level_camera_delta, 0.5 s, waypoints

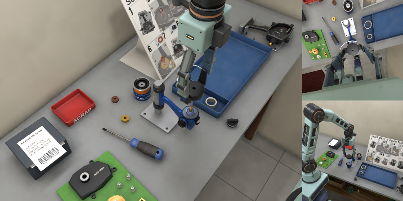R 97 508 473, 0 100 0, 64 0 77, 84. Base. Camera 746, -1 78 62, 100 2 0

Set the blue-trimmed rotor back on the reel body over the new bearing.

R500537501500500500490
